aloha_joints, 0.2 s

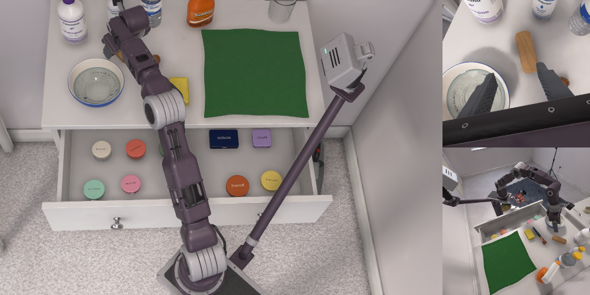R joints 29 49 11 51 -7 56 -12, 666 -288 1071, 40 -13 -91, -16 -99 7, 64. Camera -34 312 2328, 22 -40 -89, -75 -65 11
[0.499, 0.862, 0.194, 0.892, -0.129, 0.970, -0.209, 0.58]

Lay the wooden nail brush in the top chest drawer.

[0.607, 0.955, 0.292, 0.771, -0.088, 0.968, -0.348, 0.58]
